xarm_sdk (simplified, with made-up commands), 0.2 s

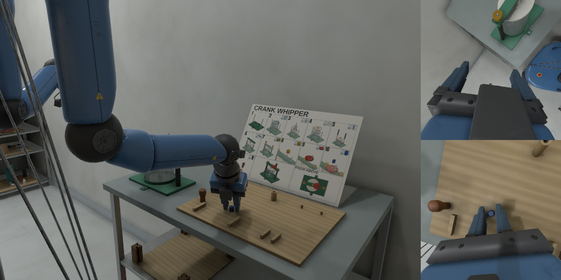R 464 -235 30, 40 17 -90, 39 -92 0, 23. L 393 328 226, 50 -30 -81, -83 -44 -35, 94. Base. Camera -196 -710 453, 74 62 -27, 65 -76 0
right.set_servo_cartesian([463.6, -234.7, 30.3, -179.9, -25.7, 23.0])
right.set_gripper_position(211)
left.set_servo_cartesian([393.1, 327.6, 225.9, -156.9, -27.9, -73.3])
left.set_gripper_position(850)
base.move(0.0, 0.0, 0.0)

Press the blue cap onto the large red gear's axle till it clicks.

right.set_servo_cartesian([463.5, -234.7, 30.2, -179.9, -25.7, 23.0])
right.set_gripper_position(0)
left.set_servo_cartesian([393.3, 327.7, 225.8, -156.9, -27.9, -73.3])
base.move(0.0, 0.2, 0.0)
